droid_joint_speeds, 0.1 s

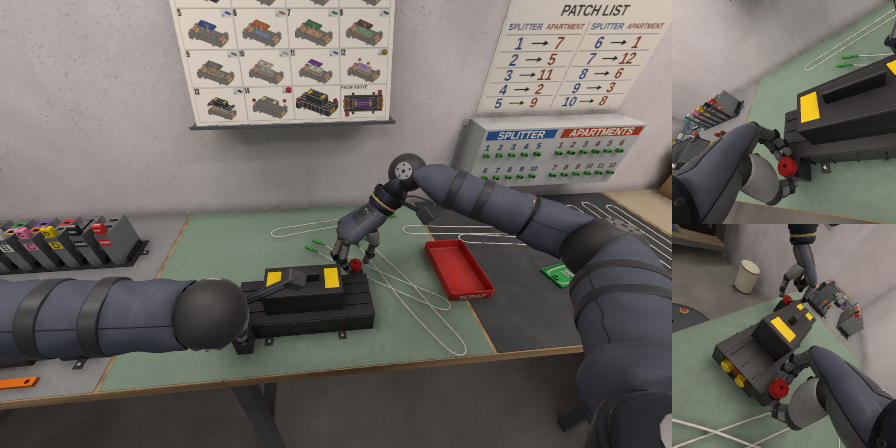R joints 73 56 -71 94 111 -74 -56, 511 -221 70, 0 -1 -100, 1 100 -1, 31, tips 15 24 124, 23 70 125, 7 70 125, -10 40 60, -22 40 55. L joints 94 23 -99 126 54 -97 114, 437 38 69, 0 0 -100, -98 -18 0, 29, tips 14 -26 124, 25 -69 125, 6 -70 125, -9 -40 59, -22 -40 53. Torso joints 644. Base. Head -20 39. Camera 132 -31 517, 73 -27 -63, -35 -94 0

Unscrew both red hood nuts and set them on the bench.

[-0.03, 0.38, -0.11, 0.72, -1.04, 0.84, 2.16, 0.67, 0.000, 0.000, 0.000, 0.000, 0.000, 0.000, 0.000, 0.000, 0.000, 0.000, 0.009, 0.010, 0.000, 0.000, 0.000, 0.03, 0.63, -0.06, 0.09, -0.14, 1.35, -1.84, 0.68, 0.010, 0.005, 0.000, 0.000, 0.000, 0.000, 0.000, 0.000, 0.000, 0.004, 0.012, 0.009, 0.000, 0.000, 0.000, -0.005, 0.000, 0.000, 0.00, 0.00, 0.00]
